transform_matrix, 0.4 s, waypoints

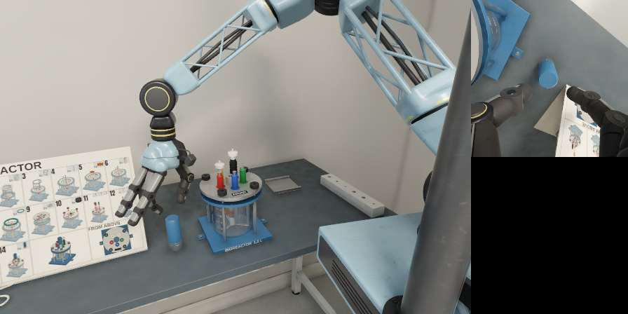R 417 540 149, -3 4 -100, -64 77 5, 49, tips 0 -37 176, 30 125 157, 0 35 178, -30 122 159. Base. Camera -278 473 535, 92 -15 -37, -18 -98 -4
matrix: -0.768 -0.640 -0.031 0.417 -0.641 0.767 0.039 0.540 -0.001 0.050 -0.999 0.149; gripper: 0.049; thumb: 0.000 -0.037 0.176; index: 0.030 0.125 0.157; middle: 0.000 0.035 0.178; ring: -0.030 0.122 0.159
base: 0.000 0.000 0.000

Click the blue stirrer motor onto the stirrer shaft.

matrix: -0.767 -0.641 -0.034 0.417 -0.642 0.765 0.043 0.539 -0.001 0.055 -0.999 0.133; thumb: 0.000 -0.037 0.175; ring: -0.030 0.126 0.156
